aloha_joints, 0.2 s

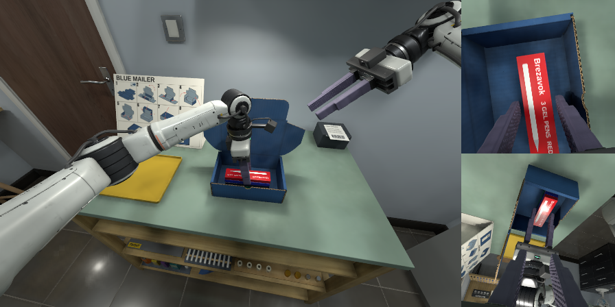R joints 101 18 -90 21 -40 107 90, 589 -142 1112, -19 71 -67, -97 -26 0, 36. L joints 73 14 -68 73 -106 93 -32, 536 23 882, 1 -17 -98, -100 -6 0, 54. Torso joints 344. Base. Head 10 42. Camera 152 14 1320, 73 13 -67, 17 -98 0
[1.271, 0.236, -1.188, 1.266, -1.851, 1.620, -0.566, 0.42, 1.768, 0.323, -1.578, 0.371, -0.699, 1.860, 1.577, 0.28, 0.344, 0.000, 0.000, 0.000, 0.174, 0.735]

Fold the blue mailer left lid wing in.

[1.306, 0.255, -1.159, 1.300, -1.815, 1.657, -0.560, 0.42, 1.754, 0.352, -1.561, 0.409, -0.680, 1.833, 1.595, 0.28, 0.344, 0.000, 0.000, 0.000, 0.174, 0.735]
